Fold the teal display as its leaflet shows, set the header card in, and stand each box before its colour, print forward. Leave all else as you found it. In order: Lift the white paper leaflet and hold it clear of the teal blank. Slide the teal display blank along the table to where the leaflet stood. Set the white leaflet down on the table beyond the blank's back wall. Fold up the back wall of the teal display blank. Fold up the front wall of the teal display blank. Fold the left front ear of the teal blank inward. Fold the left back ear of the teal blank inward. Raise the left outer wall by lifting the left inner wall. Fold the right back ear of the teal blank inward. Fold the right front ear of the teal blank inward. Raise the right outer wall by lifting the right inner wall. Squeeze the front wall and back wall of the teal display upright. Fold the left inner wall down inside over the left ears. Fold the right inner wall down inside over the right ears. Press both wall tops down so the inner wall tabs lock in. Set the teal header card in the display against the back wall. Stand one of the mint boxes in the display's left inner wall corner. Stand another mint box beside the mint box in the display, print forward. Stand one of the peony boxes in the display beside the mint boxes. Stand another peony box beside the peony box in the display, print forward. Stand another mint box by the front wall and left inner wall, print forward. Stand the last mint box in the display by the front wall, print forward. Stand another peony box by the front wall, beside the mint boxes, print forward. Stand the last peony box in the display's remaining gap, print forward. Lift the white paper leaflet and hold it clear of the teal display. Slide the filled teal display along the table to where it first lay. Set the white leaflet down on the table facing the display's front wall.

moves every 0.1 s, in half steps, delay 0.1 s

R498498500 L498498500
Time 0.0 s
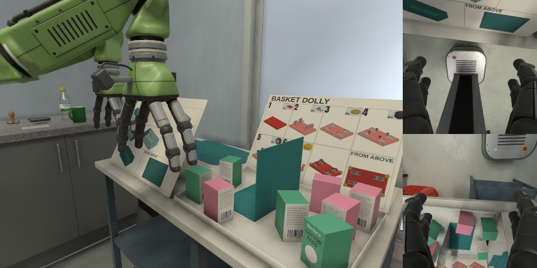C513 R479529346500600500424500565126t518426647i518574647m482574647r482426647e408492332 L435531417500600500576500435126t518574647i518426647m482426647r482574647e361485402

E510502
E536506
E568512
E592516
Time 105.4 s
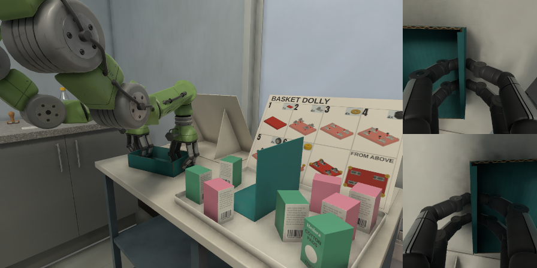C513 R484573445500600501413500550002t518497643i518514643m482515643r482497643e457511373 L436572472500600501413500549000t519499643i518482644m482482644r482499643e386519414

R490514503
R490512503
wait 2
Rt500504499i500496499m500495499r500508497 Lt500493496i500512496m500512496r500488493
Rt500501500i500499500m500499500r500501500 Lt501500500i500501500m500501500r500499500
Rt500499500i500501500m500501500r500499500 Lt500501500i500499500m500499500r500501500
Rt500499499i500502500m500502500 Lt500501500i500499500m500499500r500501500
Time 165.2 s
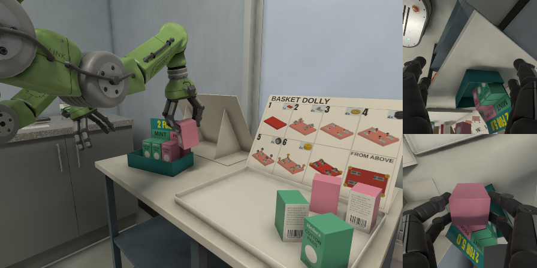C513 R484533438512597520424522438051t518466646i518534646m482533646r482466646e451498357 L402550461536593510522481596126t519574647i518426646m482426646r482574647e370523384

R455506579504438481500
R467504553502456487500
R481502528503476492500
R493500510502490497500
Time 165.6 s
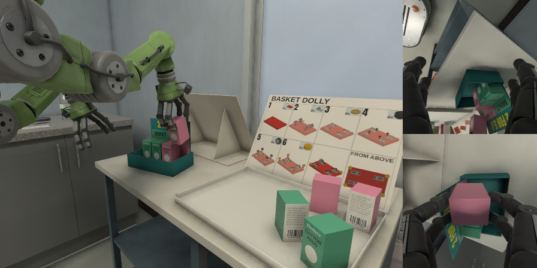C513 R477534451514596525452529417051t518466646i518534646m482533646r482466646e449497364 L401550461536593510522481596126t519574647i518426646m482426646r482574647e370523384

hold
hold
hold
hold
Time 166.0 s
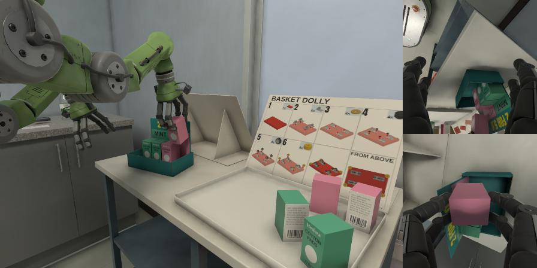C513 R477534451514596525453529416051t518466646i518534646m482533646r482466646e449497364 L401550461536593510522481596126t519574647i518426646m482426646r482574647e370523384

hold
R501498496
hold
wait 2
R501522498
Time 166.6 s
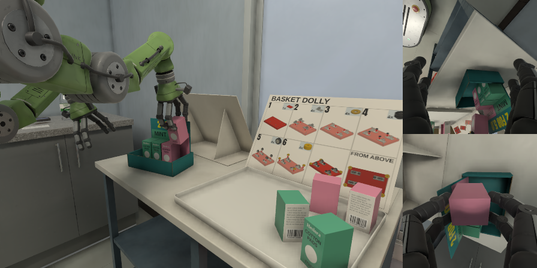C513 R477534451514596525453529417051t518466646i518534646m482533646r482466646e449497363 L401550461536593510522481596126t519574647i518426646m482426646r482574647e370523384

R501546498501500498500
R501558498
R500562500
R502560501
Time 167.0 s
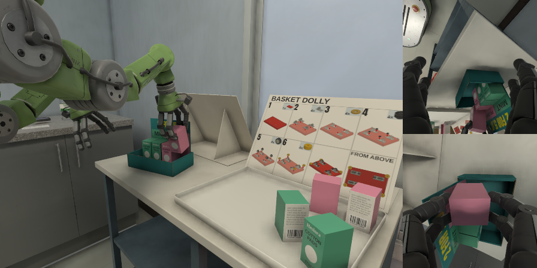C513 R477547451515596525453530417051t518466646i518534646m482533646r482466646e449502362 L401550461536593510522481596126t519574647i518426646m482426646r482574647e370523384

R500554503
R500542500
R498528499
R500514497
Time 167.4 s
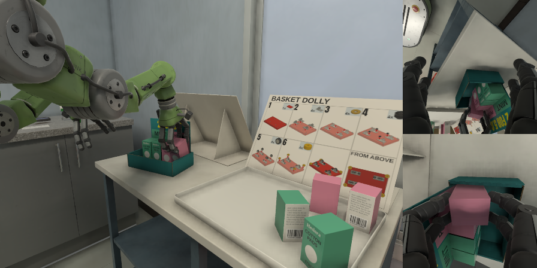C513 R477557452515596525453530417051t518466646i518534646m482533646r482466646e449505362 L401550461536593510522481596126t519574647i518426646m482426646r482574647e370523384

hold
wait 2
Rt500505499i500493499m500493499r500506499
R500500497t500501500i500499500m500499500r500501500
R500502497t500499500i500501500m500501500r500499500
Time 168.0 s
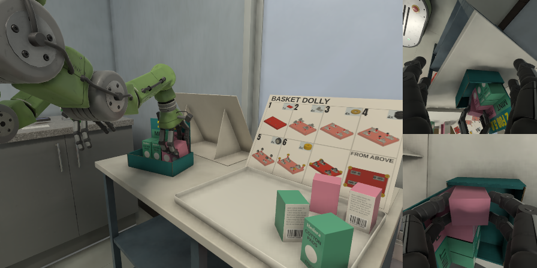C513 R478557452515595526454530417053t518466646i518535646m482534647r482465646e449506361 L401550461536593510522481596126t519574647i518426646m482426646r482574647e370523384

Rt500498500i500501500m500501500r500499500
R498500499t500498500i500502500m500502500r500498500
R500500497t500497500i500502500m500502500r500497500
R498498496t500494500i500506500m500507500r500493500
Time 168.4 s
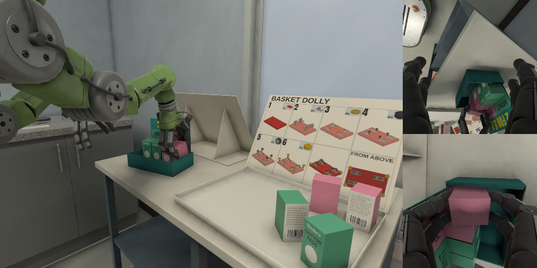C513 R477558452515595526453530417058t518463646i518537646m482536647r482463646e449506361 L401550461536593510522481596126t519574647i518426646m482426646r482574647e370523384

R498494493r500492500
R498486493r500493500
R498476493r500495500
R498466493r500496500
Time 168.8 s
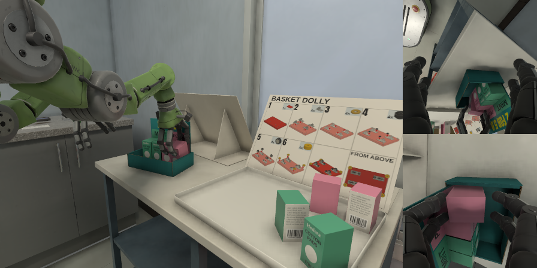C513 R477555451515595526454530417068t518458646i518542646m482542647r482456646e448505360 L401550461536593510522481596126t519574647i518426646m482426646r482574647e370523384

R496460492r500498500
R494456491r500502500
R495458484r500503500
R506472472499512504500r500503500
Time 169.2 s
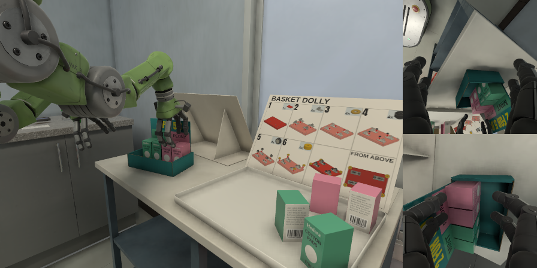C513 R476546449515595526454530417068t518458646i518542646m482542647r482455646e448503359 L401550461536593510522481596126t519574647i518426646m482426646r482574647e370523384

R523488460501528508500
R543496437502548514500
R560496417503564520500
R569498405503574522500
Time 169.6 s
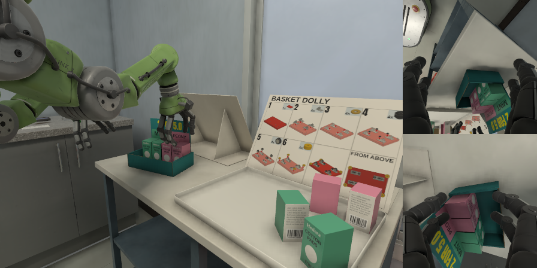C513 R485544436513596523426525438068t518458646i518542646m482542647r482457646e450505352 L401550461536593510522481596126t519574647i518426646m482426646r482574647e370523384

R573500400502578521500
R575502401500580520500
R577502401498580519500
R576502402498580519500
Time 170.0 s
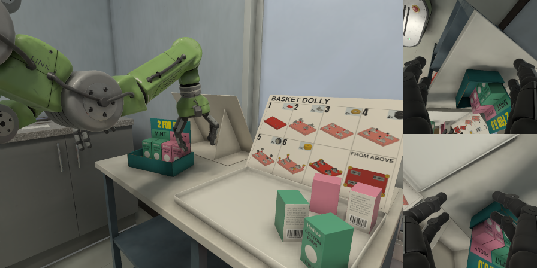C513 R501545414510598517401511492068t518458646i518542646m482542647r482457646e452507344 L402550461536593510522481596126t519574647i518426646m482426646r482574647e371523384

R576502402497582518500
R577502401496582515500
R576502399495582514500
R576502399495582514500
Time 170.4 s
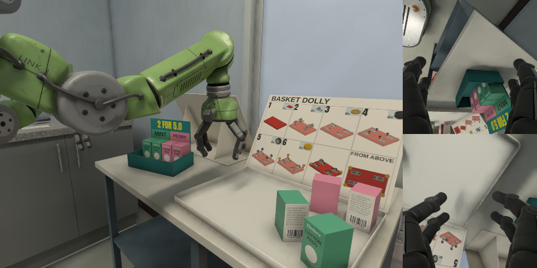C513 R518545393506599511414499551068t518458646i518542646m482542647r482457646e457507340 L402550461536593510522481596126t519574647i518426646m482426646r482574647e371523384

R577502401494582511500
R576502402493582510500
R573502403494580508500e544486491 Le500502500
R566502412494572505500
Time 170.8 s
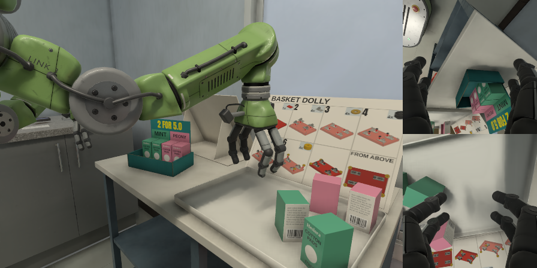C513 R534546371502600505460496592068t518458646i518542646m482542647r482457646e466505338 L402550461536593510522481596126t519574647i518426646m482426646r482574647e371523384

R558500423494562505500
R539500449495542504500
R518500473497522500500
R509498484498514499500
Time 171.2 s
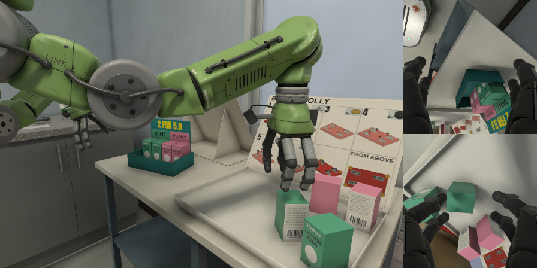C513 R544546359500600502493498600068t518458646i518542646m482542647r482457646e472504336 L402550460536593510522481596126t519574647i518426646m482426646r482574647e371523384

R508498486498512499500
R509498484497512500500
R511498486497510500500
R506498492498506499500
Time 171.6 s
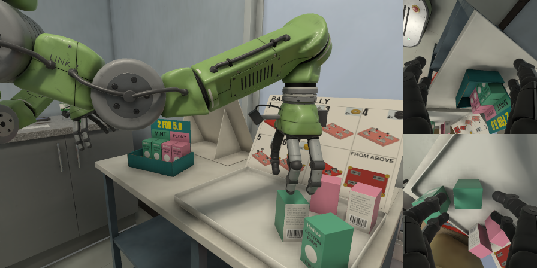C513 R546546356500600500502500600068t518458646i518542646m482542647r482457646e474503336 L402550460536593510522481596126t519574647i518426646m482426646r482574647e371523384

hold
R496500499500500500500
hold
R498498499
hold
R498514499t500505500i500495500m500495500r500505500
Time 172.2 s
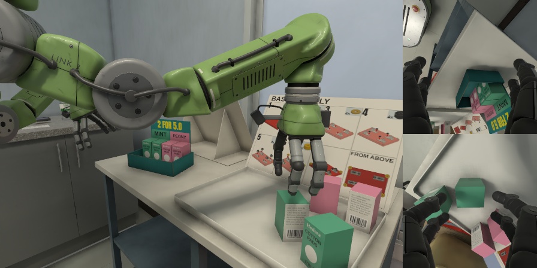C513 R546546356500600500503500600068t518458646i518542646m482542647r482457646e475503336 L402550460536593510522481596126t519574647i518426646m482426646r482574647e371523384

R497540500
R496554502t500505500i500495500m500495500r500505500
R497552500t500505500i500495500m500495500r500505500
R498538499t500505500i500495500m500495500r500505500
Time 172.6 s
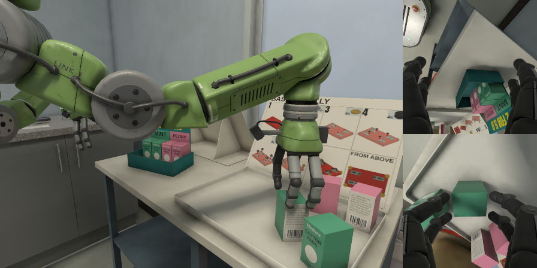C513 R546557356500600500503500600056t518464646i518536646m482537647r482463646e473508335 L402550461536593510522481596126t519574647i518426646m482426646r482574647e371523384

R498518499t500505500i500495500m500495500r500505500
Rt500499500i500501500m500499500r500505500
Rt500503500i500496500m500496500
Rt500507499i500490499m500490499r500508499
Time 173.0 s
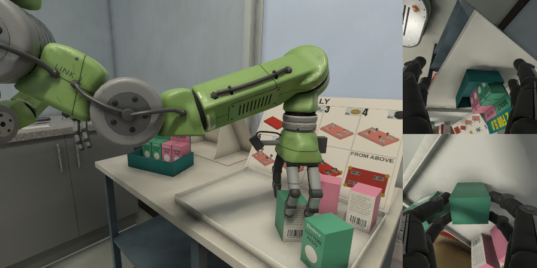C513 R546559356500600500503500600053t518466647i518535647m482535647r482466647e473509335 L402550460536593510522481596126t519574647i518426646m482426646r482574647e371523384

Rt500511498i500484497m500485497r500513497
Rt500510498
Ri500486497
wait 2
R498478499
R498452499
R498420499
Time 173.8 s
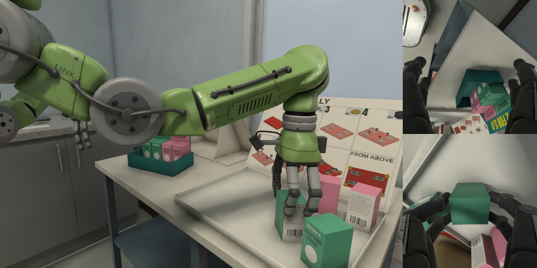C513 R546556356500600500503500600051t518466646i518534646m482534647r482466646e473507335 L402550460536593510522481596126t519574647i518426646m482426646r482574647e370523384

R496398502
R489404512500492500500
R476426525501482498500
R460456543503470500500
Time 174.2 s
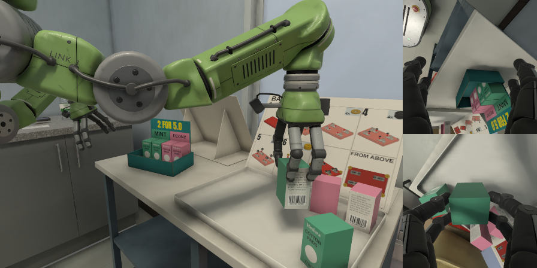C513 R544537358501600500499500600051t518466646i518534646m482534647r482466646e473498336 L402550460536593510522481596126t519574647i518426646m482426646r482574647e370523384

R447478560503460500500
R433492579502448497500
R423496592504438495500
R418498596504436498500
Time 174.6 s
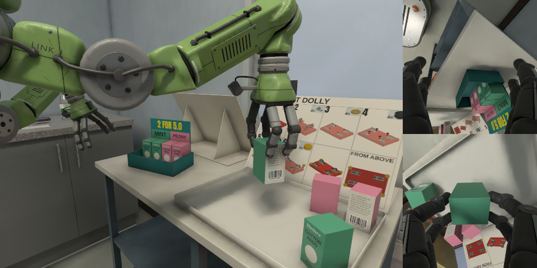C513 R532533373503600502465499594051t518466646i518534646m482534647r482466646e465497339 L402550460536593510522481596126t519574647i518426646m482426646r482574647e370523384

R417500597502434497500
R417500597504434495500
R417500597504434495500
R418498596505434494500
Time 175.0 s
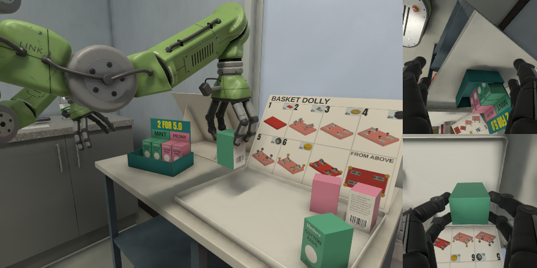C513 R514533395504600506424499565051t518466646i518534646m482534647r482466646e458498343 L402550461536593510522481596126t519574647i518426646m482426646r482574647e370523384

R417498597505434494500
R418498596503436492500
R416498595502436491500
R415498593502434491500
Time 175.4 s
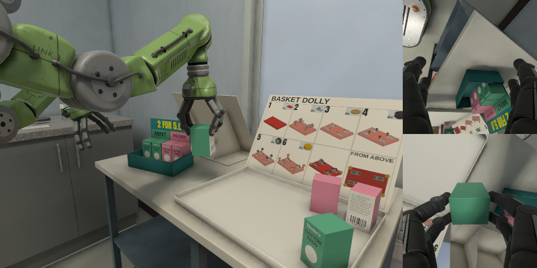C513 R496533416506599509402504521051t518466646i518534646m482534647r482466646e454499351 L402550461536593510522481596126t519574647i518426646m482426646r482574647e370523384

R411498591502434491500
R405502583503434490500
R398502576503434490500
R394502568501434488500
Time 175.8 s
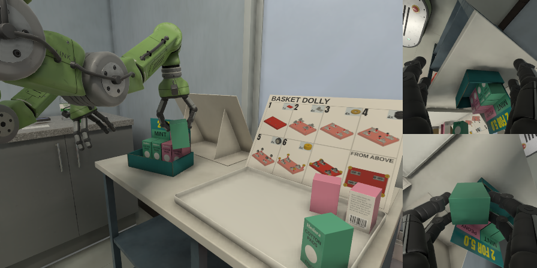C513 R475533436508599513405512470051t518466646i518534646m482534647r482466646e448498360 L402550461536593510522481596126t519574647i518426646m482426646r482574647e370523384

R390502562501436488500
R390504560501438488500
R398502556501440488500
R419502544500452490500
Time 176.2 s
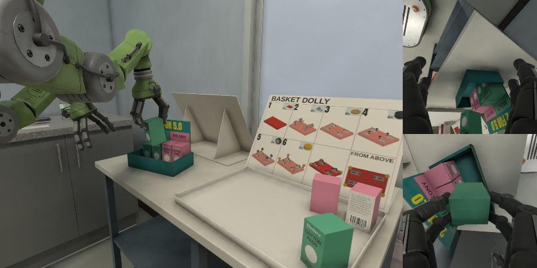C513 R451534450510598516432519430051t518466646i518534646m482534647r482466646e440496367 L401550461536593510522481596126t519574647i518426646m482426646r482574647e370523384

R443502532500466493500
R466500519502478497500
R478498509503488500500
R490498503500494500500
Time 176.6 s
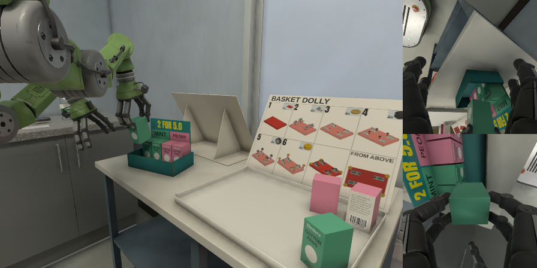C513 R440535457511598519451522416051t518466646i518534646m482534647r482466646e437495371 L401550461536593510522481596126t519574647i518426646m482426646r482574647e370523384

R498498499500498500500
hold
hold
R500520497
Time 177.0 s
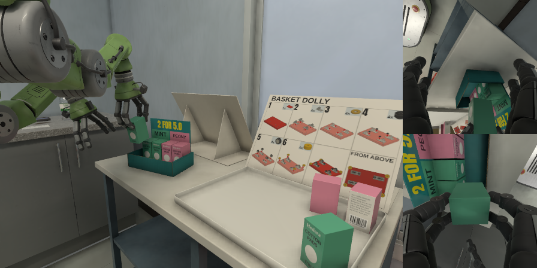C513 R439535457511598519453522415051t518466646i518534646m482534647r482466646e437495371 L401550461536593510522481596126t519574647i518426646m482426646r482574647e370523384

R500544497501500498500
R500558500
R499560502
R499558502
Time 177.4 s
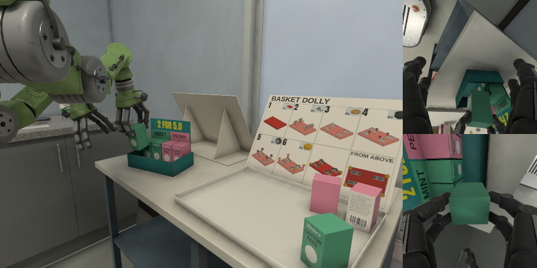C513 R439545458512598519453522415051t518466646i518534646m482534647r482466646e437500370 L401550461536593510522481596126t519574647i518426646m482426646r482574647e370523384

R498554503
R499542502
R500528497
R500512497
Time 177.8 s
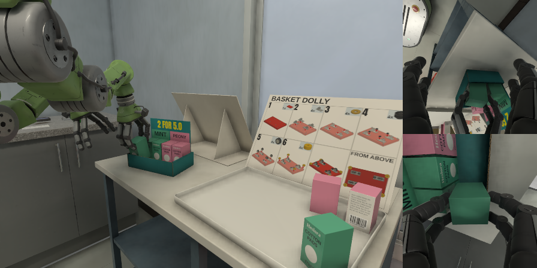C513 R439556459512598519453522415051t518466646i518534646m482534647r482466646e437503370 L401550461536593510522481596126t519574647i518426646m482426646r482574647e370523384

R500502497
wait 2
Rt500505499i500493499m500493499r500506499
R500500497t500499500i500499500m500499500r500501500
R500502497i500501500m500501500r500499500
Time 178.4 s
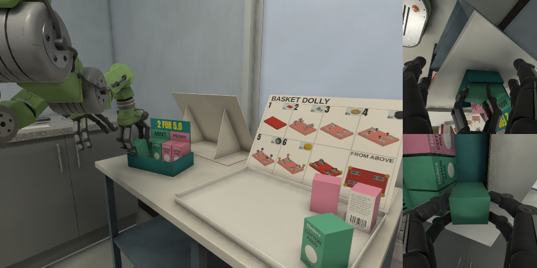C513 R439557459512597519453522415052t518466646i518534646m482534647r482466646e437503370 L401550461536593510522481596126t519574647i518426646m482426646r482574647e371523384

Rt500499500i500502500m500502500r500499500
R500500497t500498500i500502500m500502500r500498500
Rt500497500i500502500m500502500r500498500
R499498494t500494500i500506500m500506500r500494500
